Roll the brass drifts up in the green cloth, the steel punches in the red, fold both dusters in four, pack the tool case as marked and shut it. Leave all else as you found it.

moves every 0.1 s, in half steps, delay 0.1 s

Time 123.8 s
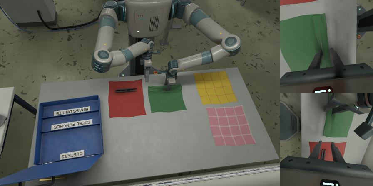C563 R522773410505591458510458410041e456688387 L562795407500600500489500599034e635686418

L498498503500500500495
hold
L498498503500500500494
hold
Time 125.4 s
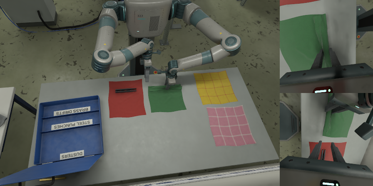C563 R522773410505591458510458410041e456688387 L562794407500600502489498599027e635685418

L499484502532500504500e493498496
L499484502537500504500
L499488502538500505494
L497490501540500506500
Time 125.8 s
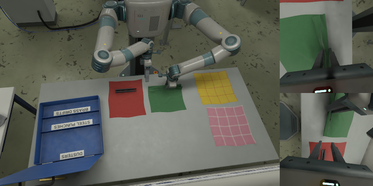C563 R522773410505591458510458410041e456688387 L563792407499598519489481597019e634685418

L497490501540500506494
L497488501540500506500
L496488503541500505497
L496486503539500504500
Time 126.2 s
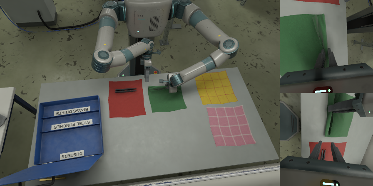C563 R522773410505591458510458410041e456688387 L563791407496592540490460591015e632691416

L496486503541500505500
L497484501540500506500
L497484501540500506500e462540479
L498484499538500505500
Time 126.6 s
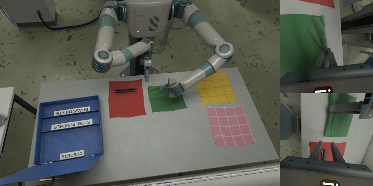C563 R522773410505591458510458410041e457688387 L562789407494581558491441580015e628697414

L498482499538500505500
L499482497538500505500
L501482498538500505500
L500486500534500505500
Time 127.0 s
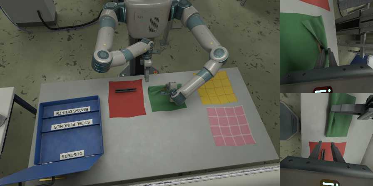C563 R522773410505591458510458410041e456688387 L562787406491567574493426567015e622704411

L500488500528500504500
hold
L499494502509500500500
hold
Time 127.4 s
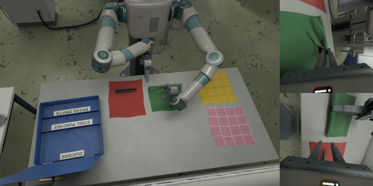C563 R522773410505591458510458410041e456688387 L562786406490558581494418558015e619708410

hold
hold
hold
hold
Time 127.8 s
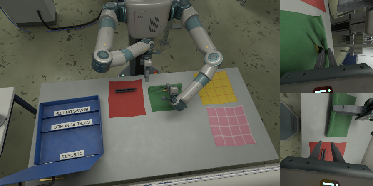C563 R522773410505591458510458410041e456688387 L562786406491558581494418557015e618709410

hold
L501498503
hold
hold
L500492504
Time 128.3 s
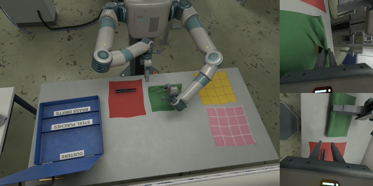C563 R522773410505591458510458410041e456688387 L563786406491558581494418557015e618709410

L498488503502500501500
L498480503503500502500
L499474502
L499472497506500501500
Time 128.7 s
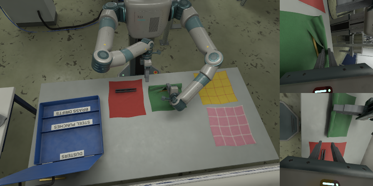C563 R522773410505591458510458410041e456688387 L562784406490557582494418556015e619708410

L501474489
L501480482
L503486479
L502494476
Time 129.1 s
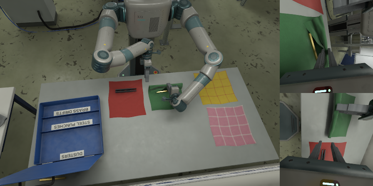C563 R522773410505591458510458410041e456688387 L563781404490555583494417555015e617708409

L502500476
L502506476
L502508476
L502510476498500499500
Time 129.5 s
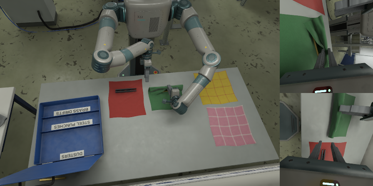C563 R522773410505591458510458410041e456688387 L563782400490555583494416554015e614709408

L503512479496500500500e474506493
L502516480494500499500
L503518483491500500500
L502520485489500499500
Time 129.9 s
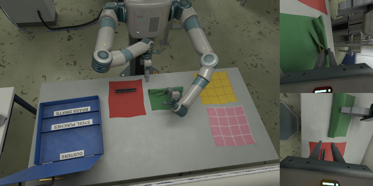C563 R522773410505591458510458410041e456688387 L564784396490557582494418556015e611710407

L502520485489500499500
L501518489
L500514491494500499500
hold
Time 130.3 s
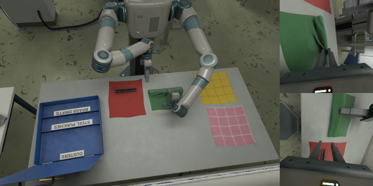C563 R522773410505591458510458410041e456688387 L564787394491560579493420560015e611711407

hold
hold
hold
L500498504491500500500
L500498509485500498500
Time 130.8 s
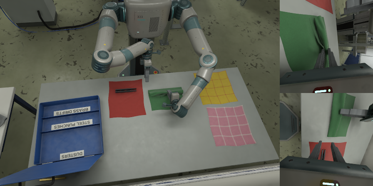C563 R522773410505591458510458410041e456688387 L564788394491561578493421561015e611710407

L499496513474500497500
L497496517466500495500
L498494520461500496500e558436519
L496494519459500495500
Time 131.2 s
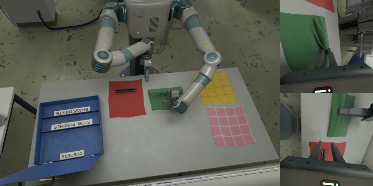C563 R522773410505591458510458410041e456688387 L564788395492571570492430571015e619703410

L496494519458500497500
L496494519456500496500
L497496517456500496500
L497498517457500494500
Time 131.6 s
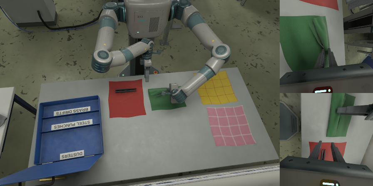C563 R522773410505591458510458410041e456688387 L564788398494585552491448585015e628693414

L497500514459500495500
L497500514459500495500e528456520
L497500514458500497500e522452519
L497500514458500497500e518456517
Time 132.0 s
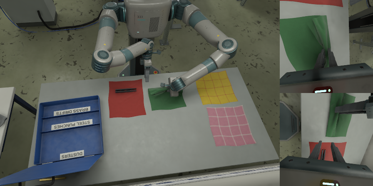C563 R522773410505591458510458410041e456688387 L563788400497595532490468594015e632686417

L496500516457500494500e515460515
L497498514459500495500e509466512
L495498513465500497500e501470507
L497496510473500499500e503480506
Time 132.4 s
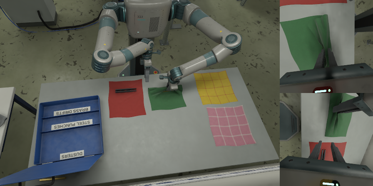C563 R522773410505591458510458410041e456688387 L563789401499600509489491599015e634680419

hold
L497496505491500500500
hold
hold
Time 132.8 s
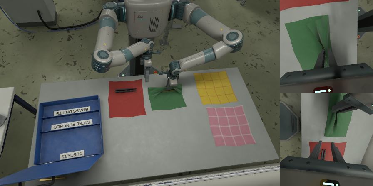C563 R522773410505591458510458410041e456688387 L563788402500600500489500599015e634678420

hold
hold
L499496497500498500500
L499494493
L501490487500496500500
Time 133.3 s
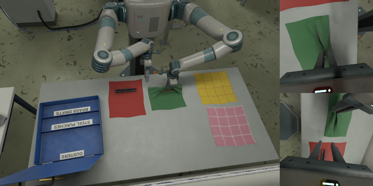C563 R522773410505591458510458410041e456688387 L563788402500600500488500599015e634678420

L501490482500494500500
L501492478
L502496476500494500500
L503502479
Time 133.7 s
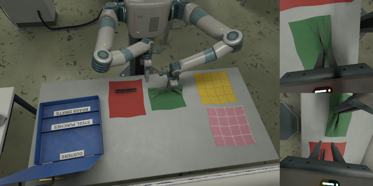C563 R522773410505591458510458410041e456688387 L563787399500600500486500599015e634678420

L503508483498496499500
L500512491
L500514500498498499500
L497510510
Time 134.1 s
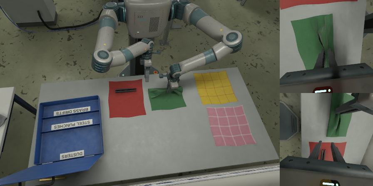C563 R522773410505591458510458410041e456688387 L564789396500600500484500599015e634679419

L497508517
L496504519
L497502517
hold
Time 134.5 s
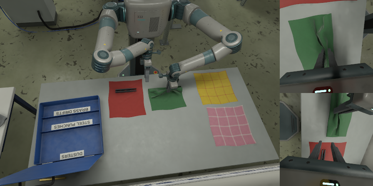C563 R522773410505591458510458410041e456688387 L563790399500600499484501599015e634680419

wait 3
L499498502
hold
L499500502
L499502502
hold
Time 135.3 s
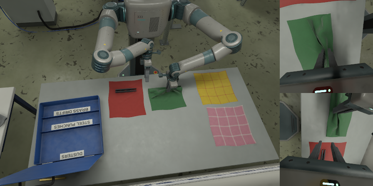C563 R522773410505591458510458410041e456688387 L563791399500600500484500599015e634680419

L499504502
hold
L499504502
L499498502
hold
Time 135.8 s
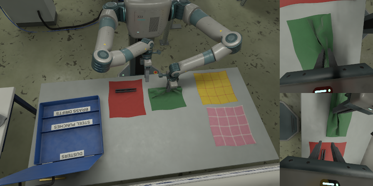C563 R522773410505591458510458410041e456688387 L563791399500600500484501599015e634681419

hold
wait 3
L499498502500500500506
hold
L497500501
